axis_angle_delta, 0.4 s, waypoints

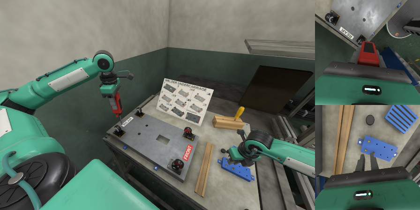R 541 -162 80, 10 5 -99, 49 -87 1, 17. L 385 439 327, 0 1 -100, -87 -50 -1, 42. Base. Camera 121 38 643, 69 41 -60, 51 -86 0

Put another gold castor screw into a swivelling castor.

right position: -0.5 -2.9 -0.8; rotation: -0.89 0.44 0.13 0.2
left position: 0.0 0.0 0.1; gripper: 3.2
base: 0.0 0.0 0.0
